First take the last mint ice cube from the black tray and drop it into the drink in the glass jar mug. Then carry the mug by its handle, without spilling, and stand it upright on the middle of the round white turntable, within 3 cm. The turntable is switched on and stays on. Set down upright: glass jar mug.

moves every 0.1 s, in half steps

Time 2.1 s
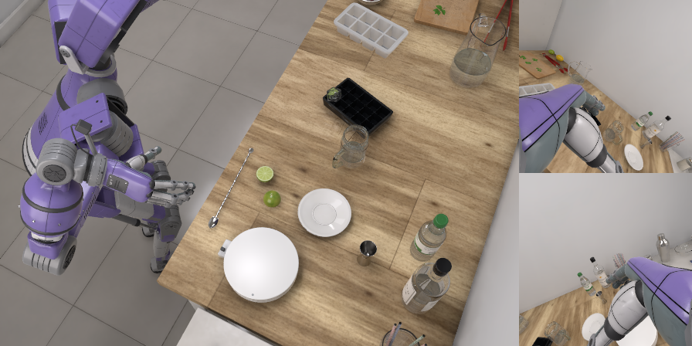C561 R443727381564554555564503423096t515488623i521606624m504606625r487607622e367767353 L475731523513542410402490481096t515512623i521394624m504394625r487393622e410774579

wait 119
Rr500499500
Ri501500500m501500500r500480501
Ri502500500m502500500r501448487
Ri502500500r502437457
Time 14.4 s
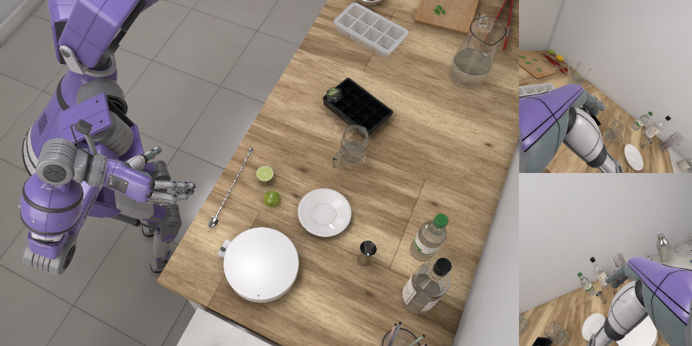C561 R443727381564554555564503423096t515488623i522605624m505606625r488568617e367767353 L475731523513542410402490481096t515512623i521394624m504394625r487393622e410774579

Rr502458447
Rr502486460
Rr501498486
Rr500500495
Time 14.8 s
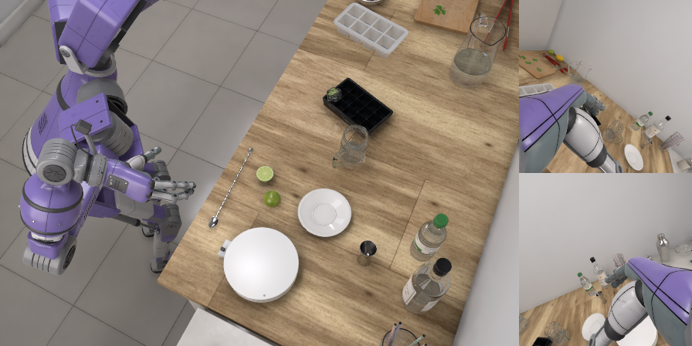C561 R443727381564554555564503423096t515488623i523606624m506606625r490539569e367767353 L475731523513542410402490481096t515512623i521394624m504394625r487393622e410774579

hold
R507502501t500501500m500499500
R521504504501500502500
R542510508502502506500i500498501
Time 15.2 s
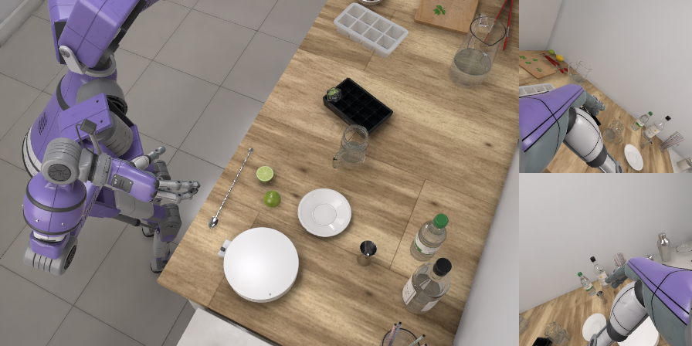C561 R446727382563554555564504423096t515489623i523606624m506606625r490540567e368767353 L475731522513542410402490481096t515512623i521394624m504394625r487393622e410774579

R564514512506502508500t500501501m500499500
R581518518506504510500t500502501i500497501m500497500
R592524522506504510500
R598528526506504510500t500504501i501497500m500496500e567468489
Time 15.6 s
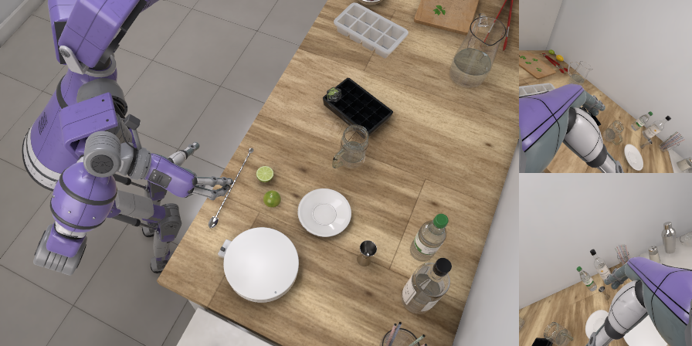C561 R464732386560557556561512422096t515490624i523602625m506603625r490540567e377760351 L475731523513542410402490481096t515512623i521394624m504394625r487393622e410774579

R596530531504504509500t500506502i500498501r500500499e577474492
R594532539503504507500t500501500m500499500
R588534543501506508500t500503500i500498500m500498500
R584538549499506509500t500512502i500493501m500493500r500500498
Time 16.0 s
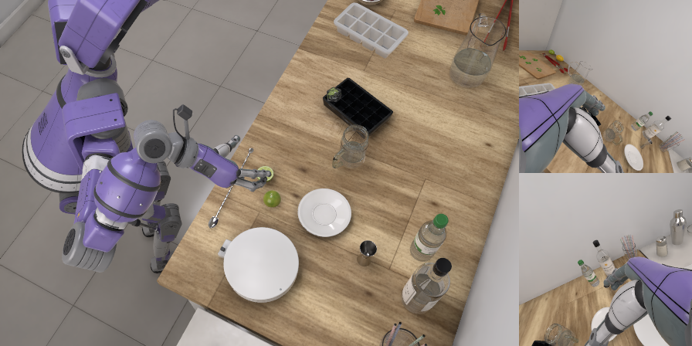C561 R484740395558560555557518420091t515494624i523599626m506600625r490540566e395754350 L475731522513542410402490481096t515512623i521394624m504394625r487393622e410774579

R581540553499504507500t500502500i500499499m501496500r500500501
R576542557500504504500t500500499i500498499m501497500r500500501
R571546566498502505500
R564546569494502502500i500497500m500497500
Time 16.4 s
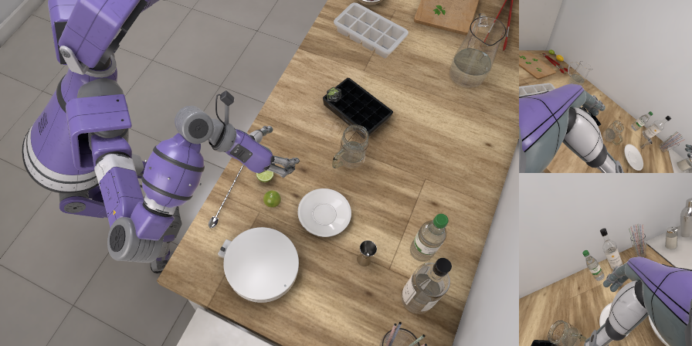C561 R500749408556564553555520419083t515498625i523595625m507596625r490540566e419757355 L475731522513542410402490481096t515512623i521394624m504394625r487393622e410774579

R561548572494502502500t500501499e598530541
R555548574496502502500t500505500i500496500m500496500
R548548578496502500500t500511501i500494500m500495500r500500499
R543552582495500498500t500501500i500499500m500499500r501500500
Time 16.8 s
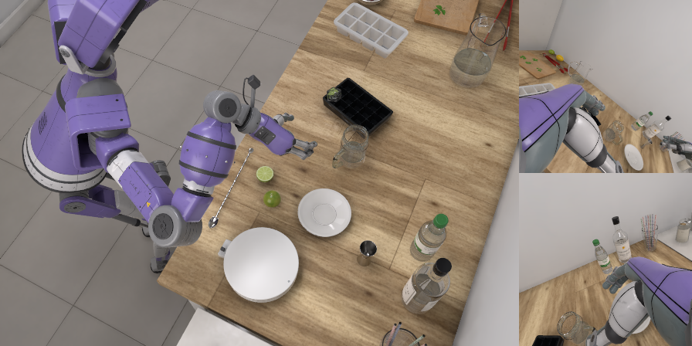C561 R512761425556566550554517417072t515504625i523590625m507591625r490540566e439764365 L475731523513542410402490481096t515512623i521394624m504394625r487393622e410774579

R537550582494498496500t500503500i500498500m500498500
R531552585494496496500t500510500i500494500m500494500r500500498
R526552587493496494500t500503500i500497500m500497500r499500500
R518552590493496494500t500507500i500496500m500496500r500500499
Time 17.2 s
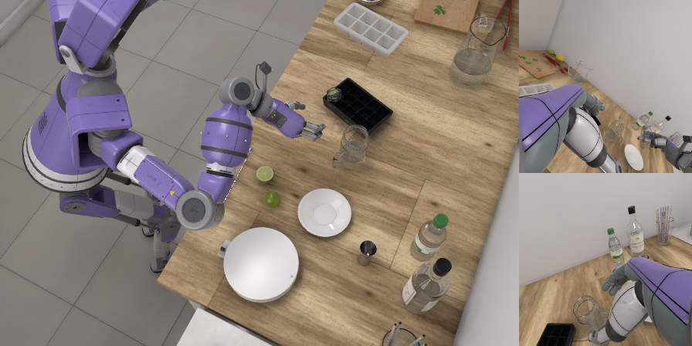C561 R519772444557567548557511418063t515509625i523587625m507587625r490540565e451771378 L475731522513542410402490481096t515512623i521394624m504394625r487393622e410774579

R511552593495496493500t500498500i501500500m500499500r500500501
R506550593499494492500e535522557
R499548591498490490500t500505500i500496500m500496500r500501500e526510547
R497550590497488488500t500502500i500496500m500497500r500500501e525508548
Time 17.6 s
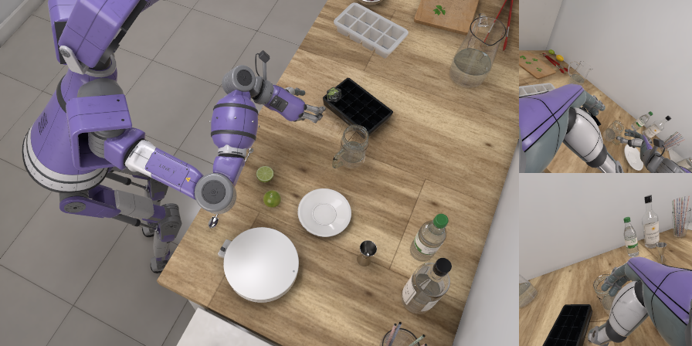C561 R519783465558564550562505422058t515511625i524584625m507584625r490541565e459775391 L475731522513542410402490481096t515512623i521394624m504394625r487393622e410774579

R500556589497490488500t500508499i499495500m500495499r500500499e523508549
R508562581499492492500t500499500i500499500m500499500r500500501e521510550
R520568574500494494500e519510555
R530572561t500497500e515518552
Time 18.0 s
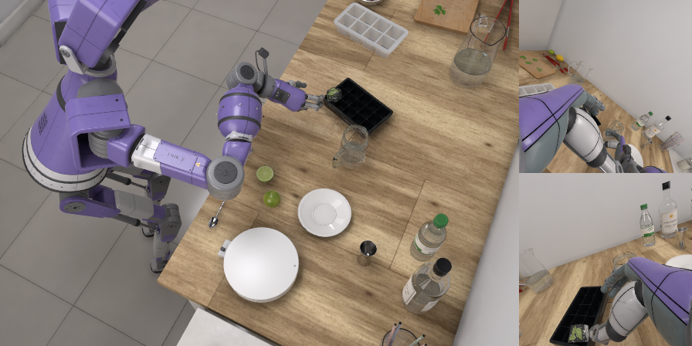C561 R522797482560561552566500425055t515512625i524582625m507582625r490541566e464778402 L475731523513542410402490481096t515512623i521394624m504394625r487393622e410774579

R535570546e512508545
R534566535e509502537
R527544523e507494527
R519532514e506494519
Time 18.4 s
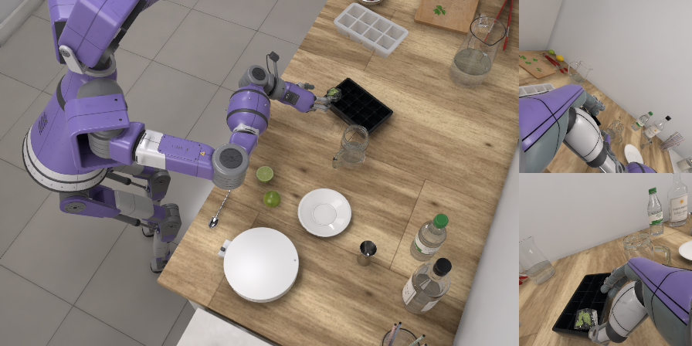C561 R529809490560561552566500425056t515511624i524582625m507582625r490541566e466779411 L475731523513542410402490481096t515512623i521394624m504394625r487393622e410774579

R509514505
hold
hold
hold
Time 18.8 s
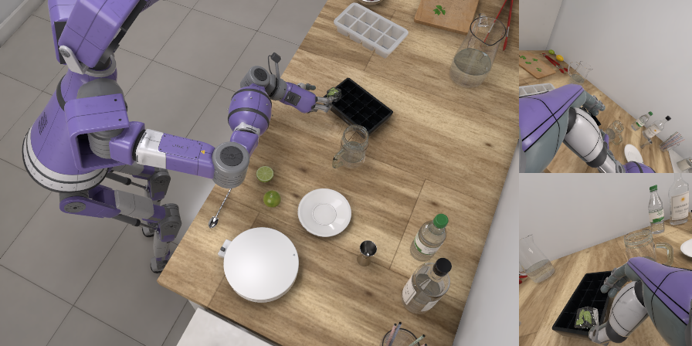C561 R530810490559561552566500425056t515511624i524582625m507582625r490541566e466778412 L475731523513542410402490481096t515512623i521394624m504394625r487393622e410774579

hold
hold
hold
hold
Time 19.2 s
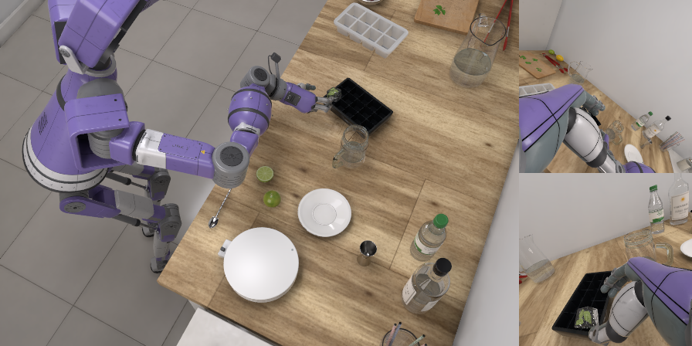C561 R529810490559561552566500425056t515511624i524582625m507582625r490541566e466778412 L475731523513542410402490481096t515512623i521394624m504394625r487393622e410774579

hold
hold
hold
hold
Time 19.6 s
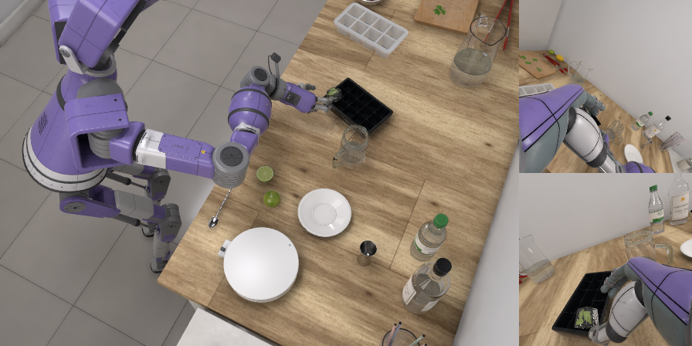C561 R530810490559561552566500425056t515511624i524582625m507582625r490541566e466778412 L475731523513542410402490481096t515512623i521394624m504394625r487393622e410774579

hold
hold
hold
hold
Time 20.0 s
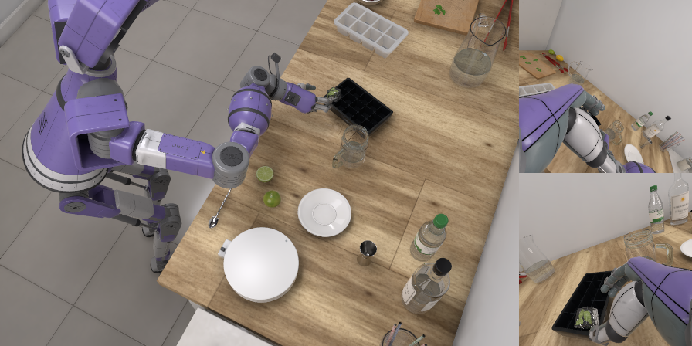C561 R530810490559561552566500425056t515511624i524582625m507582625r490541566e466778412 L475731523513542410402490481096t515512623i521394624m504394625r487393622e410774579

hold
hold
hold
hold
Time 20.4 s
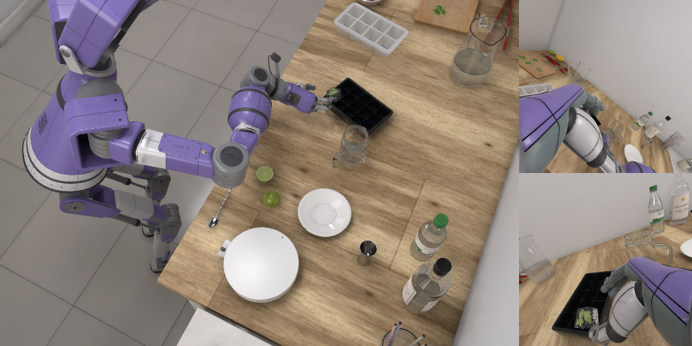C561 R530810490559561552566500425056t515511624i524582625m507582625r490541566e466778412 L475731523513542410402490481096t515512623i521394624m504394625r487393622e410774579

hold
hold
hold
hold
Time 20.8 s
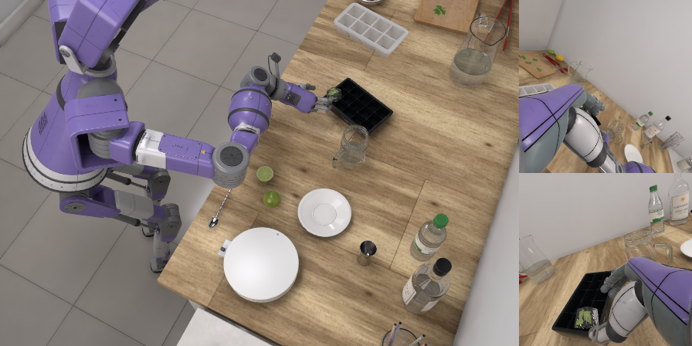C561 R530810490559561552566500425056t515511624i524582625m507582625r490541566e466778412 L475731523513542410402490481096t515512623i521394624m504394625r487393622e410774579

hold
hold
hold
hold
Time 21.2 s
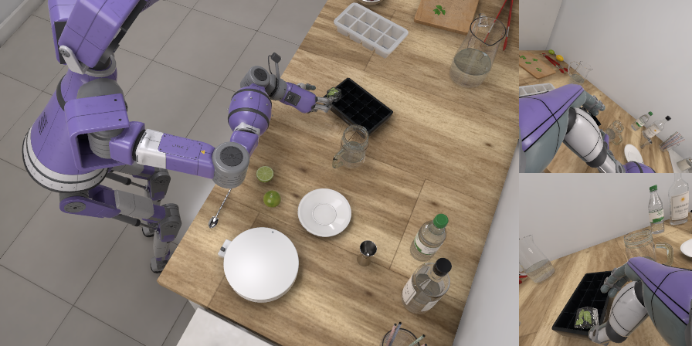C561 R530810490559561552566500425056t515511624i524582625m507582625r490541566e466778412 L475731523513542410402490481096t515512623i521394624m504394625r487393622e410774579

hold
hold
hold
hold
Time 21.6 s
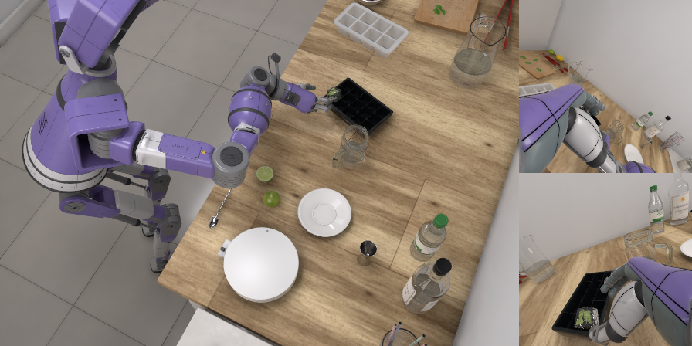C561 R530810490559561552566500425056t515511624i524582625m507582625r490541566e466778412 L475731523513542410402490481096t515512623i521394624m504394625r487393622e410774579

hold
hold
hold
hold
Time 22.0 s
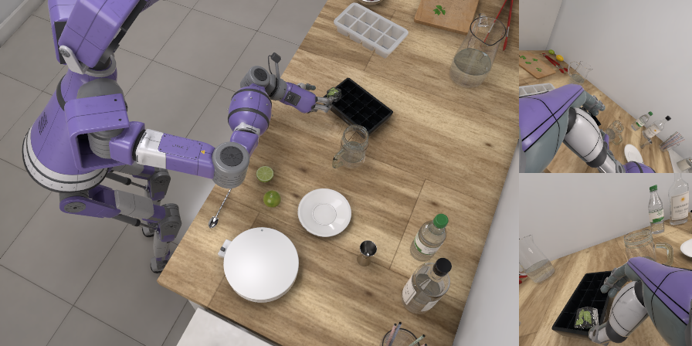C561 R530810490559561552566500425056t515511624i524582625m507582625r490541566e466778412 L475731523513542410402490481096t515512623i521394624m504394625r487393622e410774579

R513510510
R526524520t500501500e506494526
R535532527i500499500m500499500e510484539
R540534529t500503500i500497500m500497500e510480546
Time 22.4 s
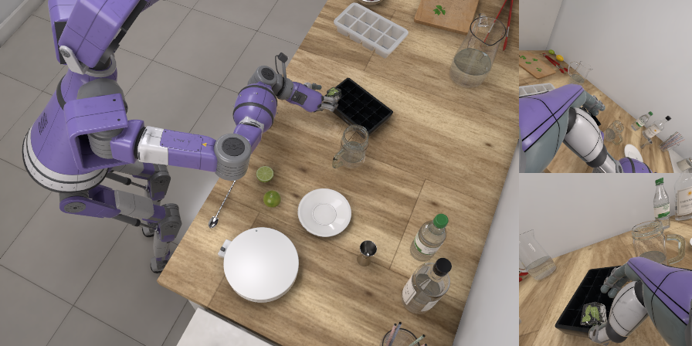C561 R536816494559561552566500425055t515512624i524582625m507582625r490541566e467777417 L475731523513542410402490481096t515512623i521394624m504394625r487393622e410774579

R533530527i500499500m500499500e508484544
R524524520t500507500i500497500m500497500r500500498e504488535
R513512510t499500500i500499500m500499500r500499500e501492519
Rt500505500i500496500m500496500r500500499
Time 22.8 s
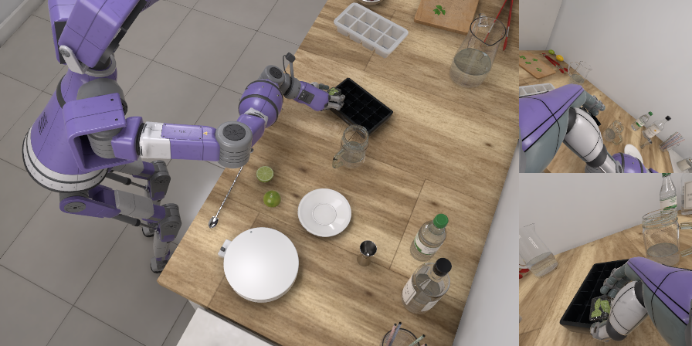C561 R540820498559561552566500425048t515516625i524579625m506579625r490540566e468774425 L475731523513542410402490481096t515512623i521394624m504394625r487393622e410774579

R500500500t500499500i500498500m500498500r500500501
Rt500504500i500498500r500500499
Rt500501500i500498500m500498500r500500501
Rt500504500i500495500m500495500
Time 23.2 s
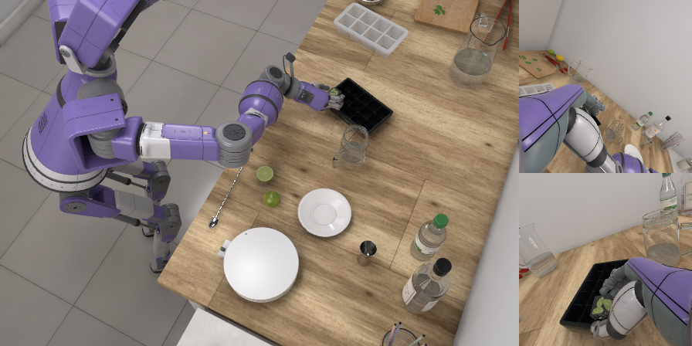C561 R540820498559561552566500425043t515518625i524576625m506576625r490540566e468774425 L475731523513542410402490481096t515512623i521394624m504394625r487393622e410774579

Rt500505500i500495500m500495500
Ri500495500m500495500
Rt500505500i500495500m499500500
Rt500505500i500495500m500501500
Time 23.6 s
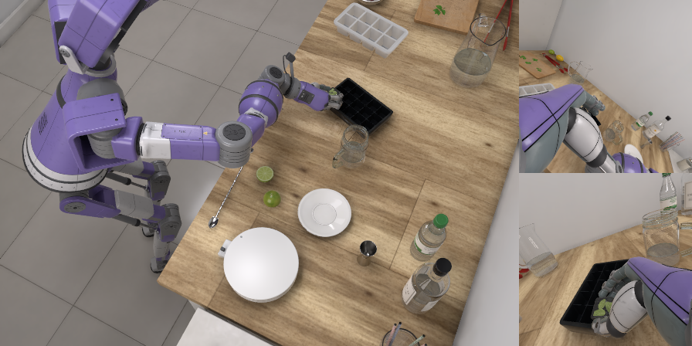C561 R540820498559561552566500425033t515523625i524569626m506573626r490540566e468774425 L475731523513542410402490481096t515512623i521394624m504394625r487393622e410774579

Rt500500499i500495500
Rt500502499i500498499m500498499
Rt501508498i499496499m500495499r500500498
Rt501515497i499495498m500493498r500500497
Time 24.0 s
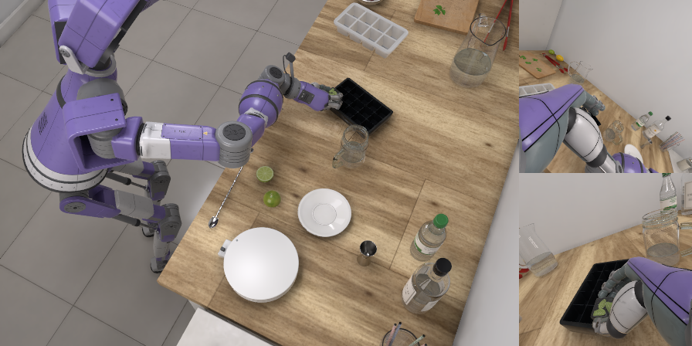C561 R540820498559561552566500425030t515525624i524568625m506571625r490540565e468774425 L475731523513542410402490481096t515512623i521394624m504394625r487393622e410774579

Rt501515497i499493499m500494499
Ri499493498r500500497
Ri499492498r500500497
Ri499495499m500491497
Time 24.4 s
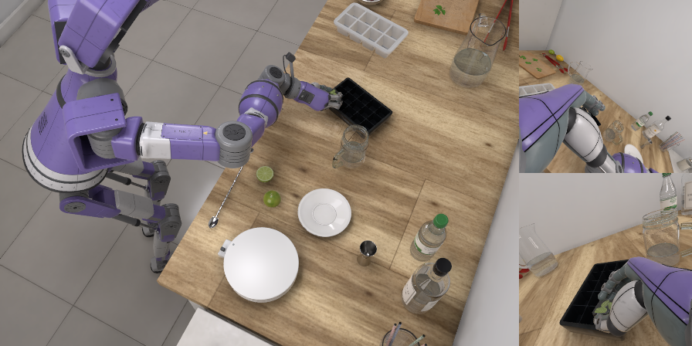C561 R540820498559561552566500425024t515529624i523564624m506572626r490540562e468774425 L475731523513542410402490481096t515512623i521394624m504394625r487393622e410774579

Rt500506499i500497500m500492498r500500497
Rt500507498m500491497
Rt501509498i500498499r500501497
Rt501511497m499490497r500501497
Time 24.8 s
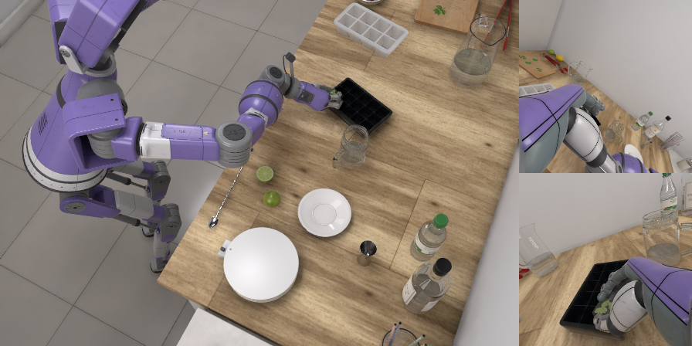C561 R540820498559561552566500425024t516529624i524563625m507572625r490541558e468774425 L475731523513542410402490481096t515512623i521394624m504394625r487393622e410774579

Ri499498499
Ri499497499m499489496r500501498
hold
hold
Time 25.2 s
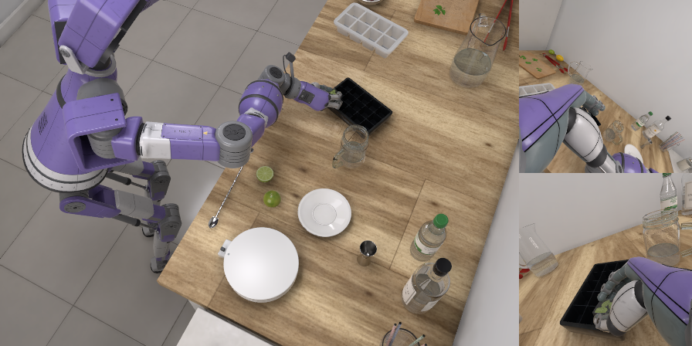C561 R540820498559561552566500425023t516529624i524563624m506572625r490542556e468774425 L475731523513542410402490481096t515512623i521394624m504394625r487393622e410774579

hold
hold
hold
hold
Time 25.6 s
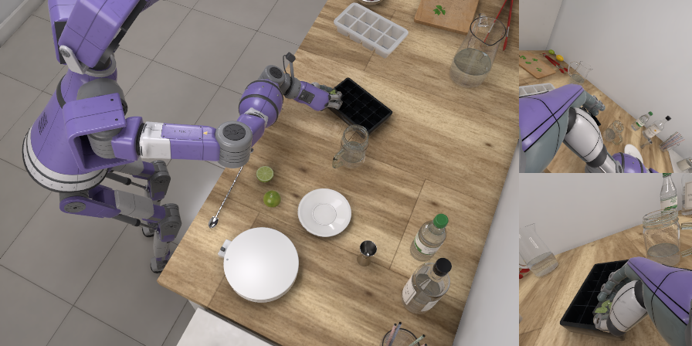C561 R540820498559561552566500425023t516529624i524563624m506571625r490542556e468774425 L475731523513542410402490481096t515512623i521394624m504394625r487393622e410774579

hold
hold
hold
Rt499511498i499498500r500501500
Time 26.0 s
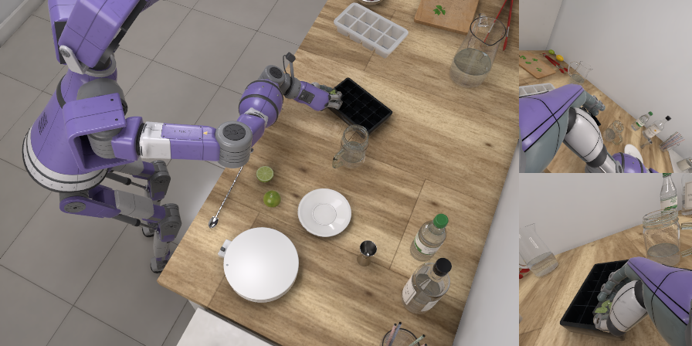C561 R540820498559561552566500425023t516529624i524563624m506571625r490542556e468774425 L475731523513542410402490481096t515512623i521394624m504394625r487393622e410774579

hold
hold
hold
hold
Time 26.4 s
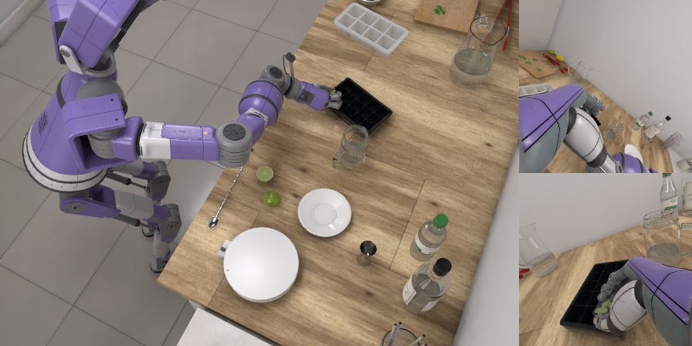C561 R540820498559561552566500425023t515529624i523563625m506572625r490543556e468774425 L475731523513542410402490481096t515512623i521394624m504394625r487393622e410774579

hold
hold
hold
hold
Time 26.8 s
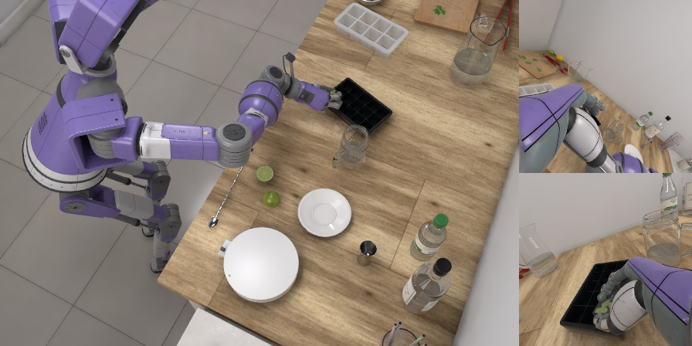C561 R540820498559561552566500425023t515529624i523563625m506572625r490543556e468774425 L475731523513542410402490481096t515512623i521394624m504394625r487393622e410774579

hold
hold
hold
hold
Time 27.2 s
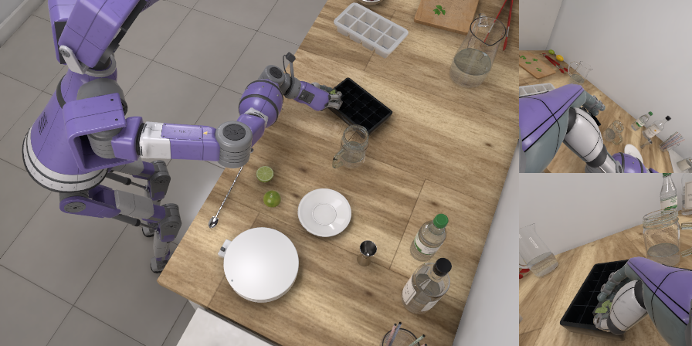C561 R540820498559561552566500425023t515529624i523563625m506572625r490543556e468774425 L475731523513542410402490481096t515512623i521394624m504394625r487393622e410774579

hold
hold
hold
hold
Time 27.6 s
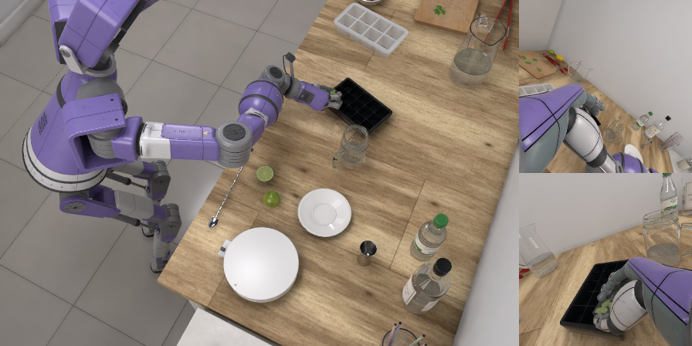C561 R540820498559561552566500425023t515529624i523563625m506572625r490543556e468774425 L475731523513542410402490481096t515512623i521394624m504394625r487393622e410774579

hold
hold
hold
hold
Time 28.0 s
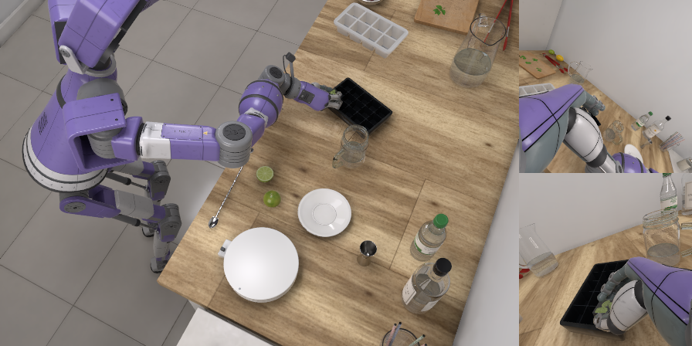C561 R540820498559561552566500425023t515529624i523563625m506572625r490543556e468774425 L475731523513542410402490481096t515512623i521394624m504394625r487393622e410774579

hold
hold
Rt498510497m501488496
hold
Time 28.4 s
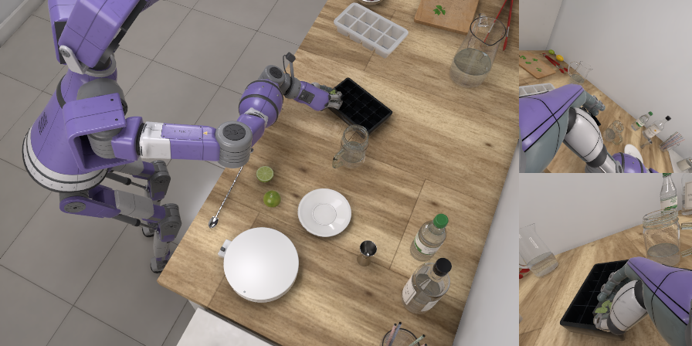C561 R540820498559561552566500425023t515529624i523563625m506571625r490543556e468774425 L475731523513542410402490481096t515512623i521394624m504394625r487393622e410774579

hold
hold
hold
hold
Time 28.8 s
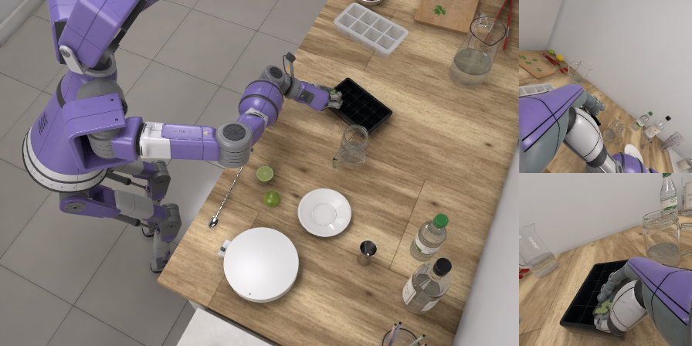C561 R540820498559561552566500425024t514529624i523563625m507571625r490543556e468774425 L475731523513542410402490481096t515512623i521394624m504394625r487393622e410774579

Rt500511497
hold
hold
R500484500
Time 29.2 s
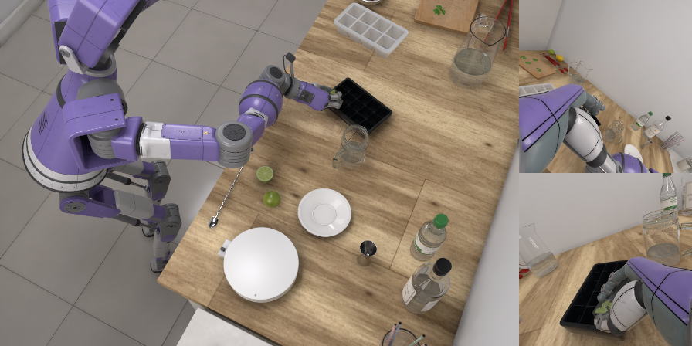C561 R540819498559561552566500425024t514529624i523563625m507571625r490543556e468774425 L475731523513542410402490481096t515512623i521394624m504394625r487393622e410774579

R499464498
R502440490500498500500t501509498i500500499m499489496
R504428479500494500500i500501500
R510428457502484499500i500499500m499490497
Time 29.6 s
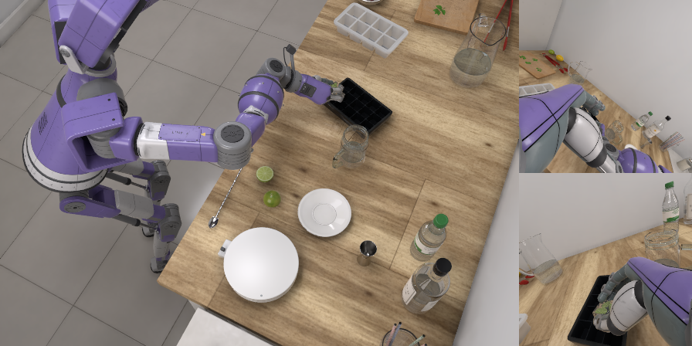C561 R541806495558561554569500427023t515528624i523562624m507571625r490543556e469768421 L475731523513542410402490481096t515512623i521394624m504394625r487393622e410774579

R515436437502472499500
R517444428502466499500t500511497i500498499
R516452430502464499500
R516458430502464499500t500512497i500498500m499489497
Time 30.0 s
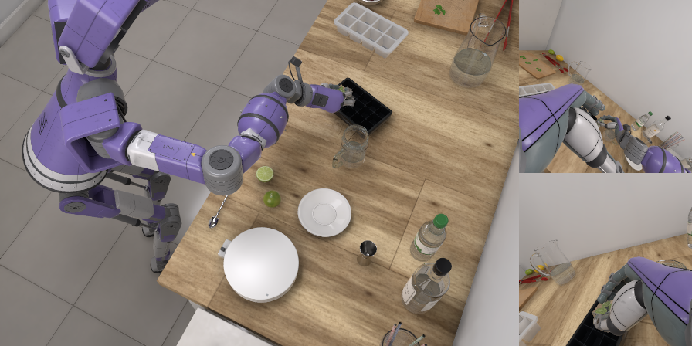C561 R544795480542560568585500447022t515529624i523560623m506571625r490543556e464762400 L475731523513542410402490481096t515512623i521394624m504394625r487393622e410774579

R516464430503466501500i500498500
R516472435504466500500
R515478437504466498500e473474455
R515488442501470497500e477480466
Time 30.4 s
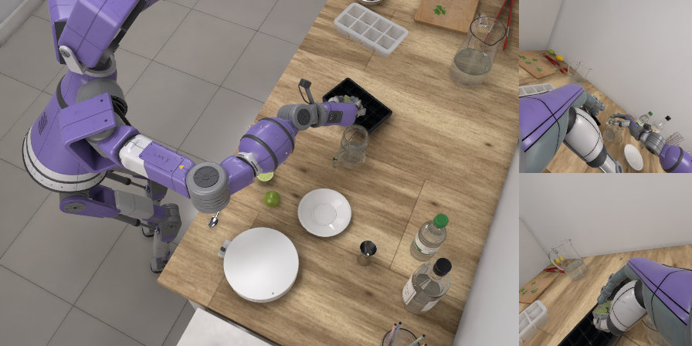C561 R547789466524559577595501470021t515529624i523558624m506571625r490543556e457758386 L475731522513542410402490481096t515512623i521394624m504394625r487393622e410774579

R515492444501472497500e484494477
R515500444502476499500e488518481
R517502437502478499500e492528486
R512516436500480500500
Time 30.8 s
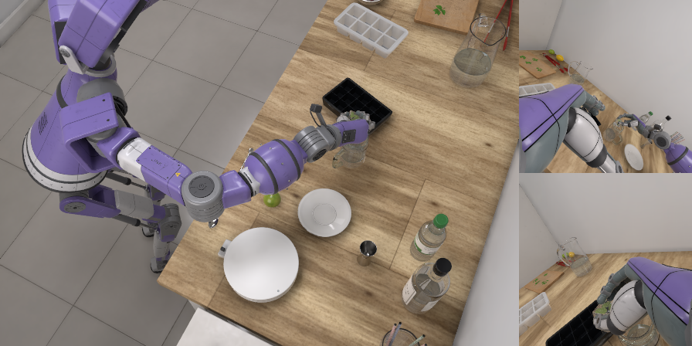C561 R550789453511558581599501487021t516529624i523558624m506571625r490543556e454760382 L475731523513542410402490481096t515512623i521394624m504394625r487393622e410774579

R509510453
R505514470
R504506488
R501504497
